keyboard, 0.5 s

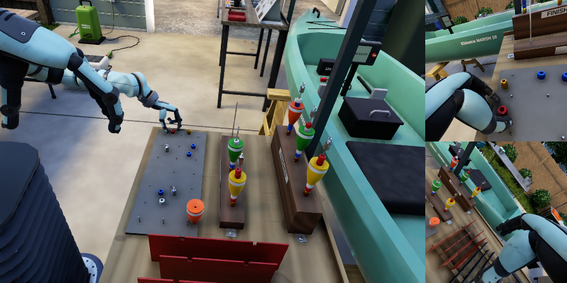R -140 170 232, 0 100 0, 99 0 14, 81, tips 13 -10 103, 18 89 104, 3 90 105. L -100 599 793, 23 87 -44, -88 0 -47, 17, tips 13 -19 104, 13 -60 105, 5 -36 62. Base. Camera 616, 5 63 77, 100 -7 0

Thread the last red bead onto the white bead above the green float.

L> f3 s1 x10 thumb 0 -5 0 index 0 6 0
